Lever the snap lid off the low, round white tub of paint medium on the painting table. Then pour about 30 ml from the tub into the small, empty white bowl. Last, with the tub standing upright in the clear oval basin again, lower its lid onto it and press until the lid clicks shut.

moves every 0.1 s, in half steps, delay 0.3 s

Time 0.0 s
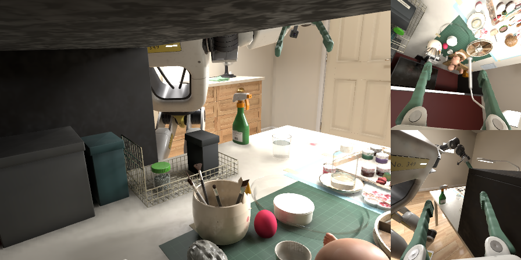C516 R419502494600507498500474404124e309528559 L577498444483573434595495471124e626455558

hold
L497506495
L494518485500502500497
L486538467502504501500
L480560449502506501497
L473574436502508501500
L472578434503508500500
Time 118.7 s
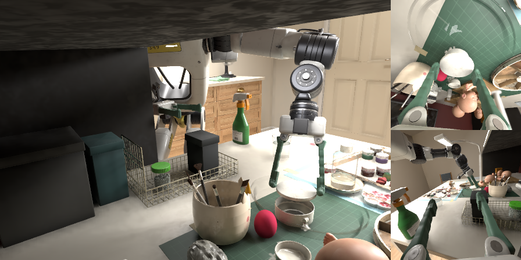C516 R493547490577500436436500423106e361557524 L553576383481591463589501455087e601496476

L498514499
L500510500
L500510500
L500510500
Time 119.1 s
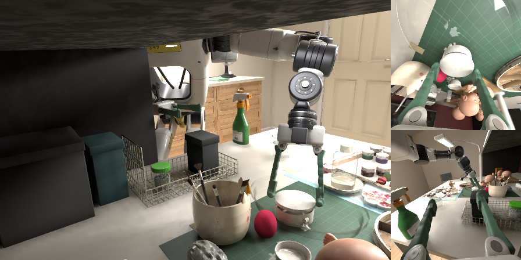C516 R493547490577500436436500423106e361557524 L551580380481591463589500455087e597498474

L500508500
L500510500
L500512500
L502514501
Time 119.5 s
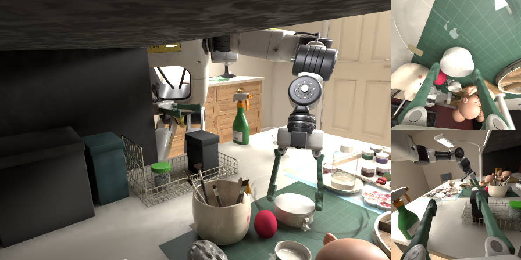C516 R493547490577500436436500423106e361557524 L551582380481591462589500455087e597499474

L502516501
hold
hold
hold
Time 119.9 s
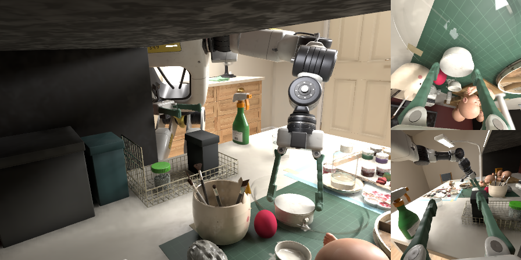C516 R493547491577500436436500423106e361557524 L551582379481591462589500455087e597499474

L500510500
L500506500
L500500500
L500494500
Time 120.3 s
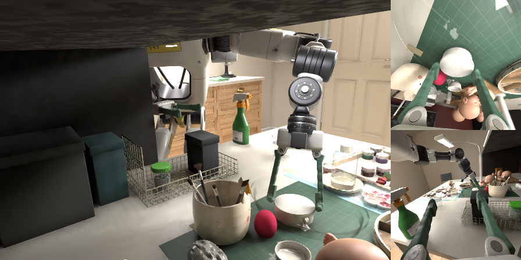C516 R493547491577500436436500423106e361557524 L551583380481591462589500455087e597499474

L500490500
L500488500
hold
hold
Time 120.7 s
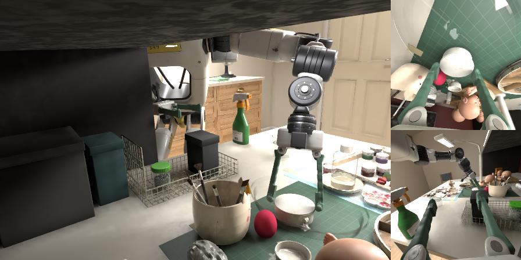C516 R493547490577500436436500423106e361557524 L551582380481591462589500455087e597499474

hold
hold
hold
hold
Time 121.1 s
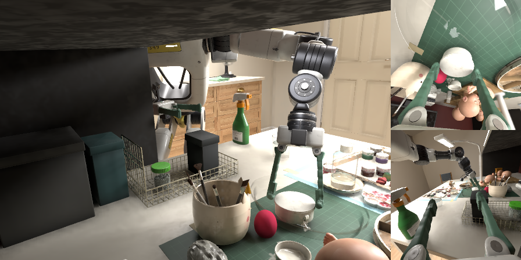C516 R493547490577500436436500423106e361557524 L551581380481591462589500455087e597499474

hold
hold
hold
L500502500
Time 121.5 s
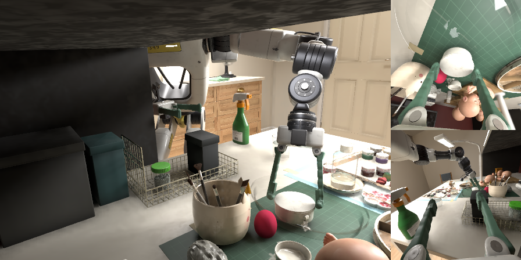C516 R493547490577500436436500423106e361557524 L551581380481591462589500455087e597499474

L500504500
L500508500
L500508500500500500519
L500506500
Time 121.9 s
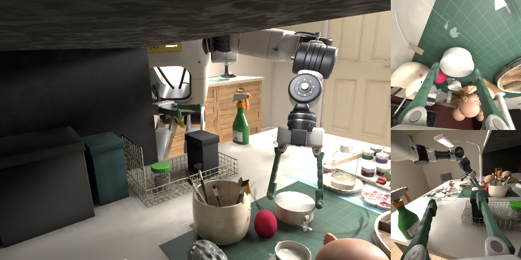C516 R493547490577500436436500423106e361557524 L551581380481591462589500455087e597499474

hold
hold
hold
hold
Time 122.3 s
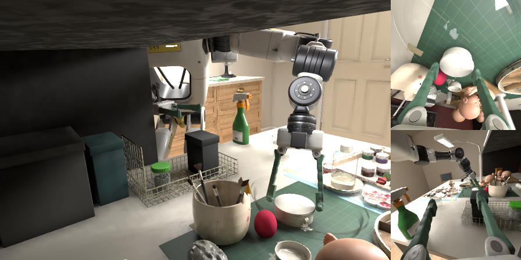C516 R493547490577500436436500423106e361557524 L551583379481591462589500455094e597499474

hold
hold
hold
hold
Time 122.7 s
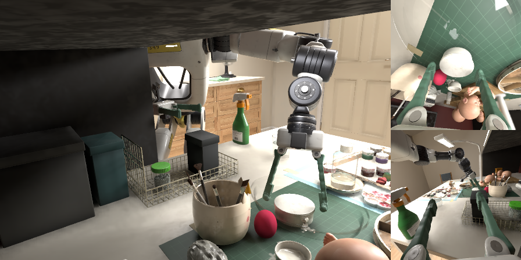C516 R493547490577500436436500423106e361557524 L551583380481591462589500455106e597499474

L500498500
L502488501e506488502
L502476504
L504456511
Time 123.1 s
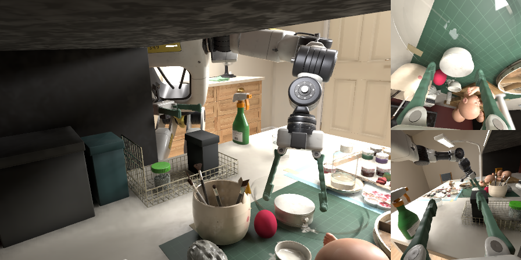C516 R493547490577500436436500423106e361557524 L551583380481591462589500455106e597499474

L506438518
L510424532499500502500
L513420547499500502500
L516418558497500503500
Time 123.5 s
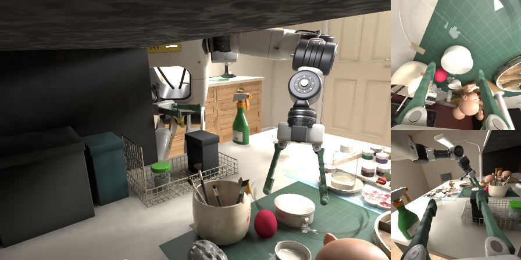C516 R493547490577500436436500423106e361557524 L552576381481591462589500455106e600495475

L515418563497500503500
L514420564497502503500
L514426561499502502500
L510440547499500502500
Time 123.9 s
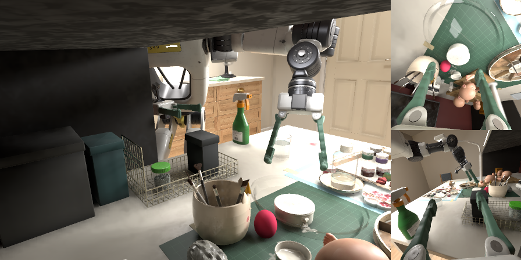C516 R493547490577500436436500423106e361557524 L554561390480590460589500455106e608490482

L507458532
L504482517
hold
hold
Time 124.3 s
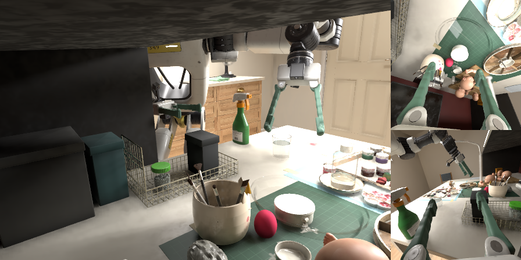C516 R493547490577500436436500423106e361557524 L557545402479588457589499455106e615484492

hold
hold
hold
hold
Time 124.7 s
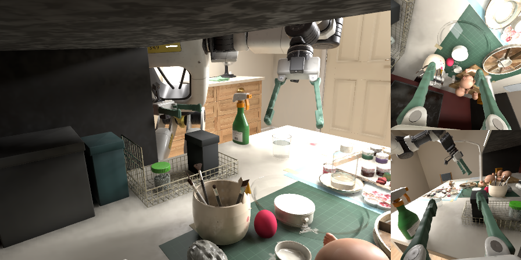C516 R493547490577500436436500423106e361557524 L558542404479588458589500455106e616483494

hold
hold
hold
hold
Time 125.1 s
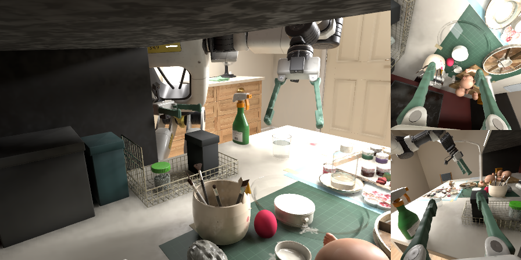C516 R493547490577500436436500423106e361557524 L558542404479588458589500455106e616483494

hold
hold
hold
hold
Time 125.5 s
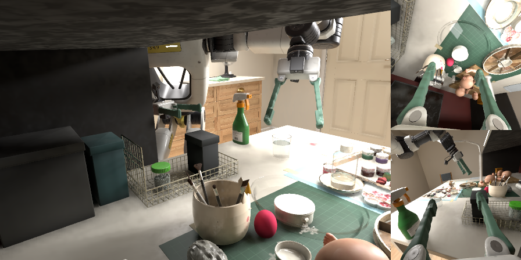C516 R493547490577500436436500423106e361557524 L558542404479588458589500455106e616483494

hold
hold
hold
hold
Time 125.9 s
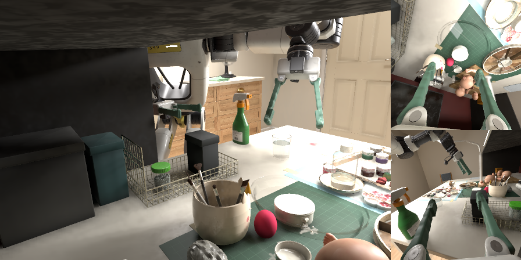C516 R493547490577500436436500423106e361557524 L558542404479588458589500455106e616483494

hold
hold
hold
hold
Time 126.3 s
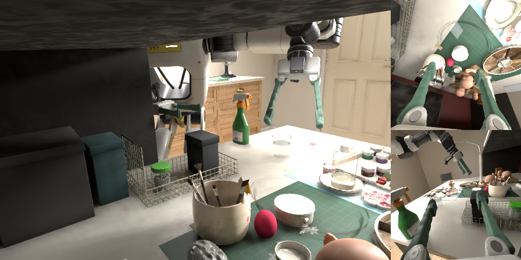C516 R493547490577500436436500423106e361557524 L558542404479588458589500455106e616483494

hold
hold
hold
hold
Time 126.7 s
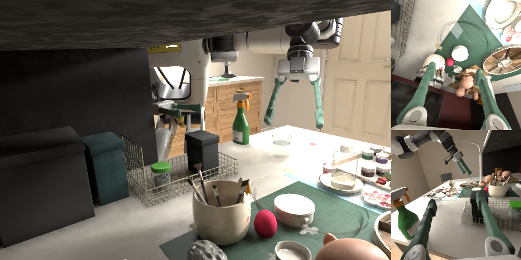C516 R493547490577500436436500423106e361557524 L558542404479588458589500455106e616483494

done
